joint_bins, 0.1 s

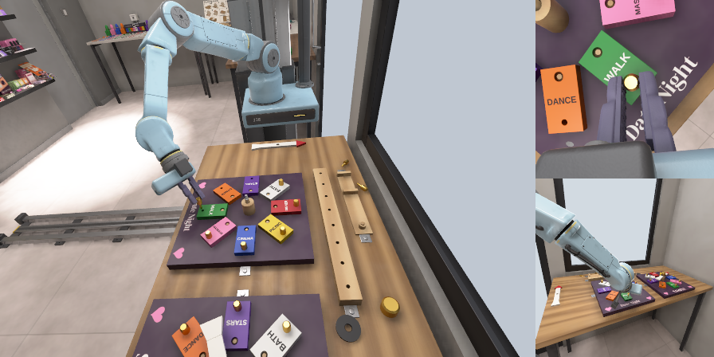R joints 43 61 29 81 21 40 -111, 695 -181 56, 48 49 -73, 71 -70 0, 12. Torso joints 511. Base. Camera 1169 35 471, -78 -6 -62, 1 99 -10

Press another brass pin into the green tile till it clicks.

128 129 128 127 128 129 128 20 128 128 128 128
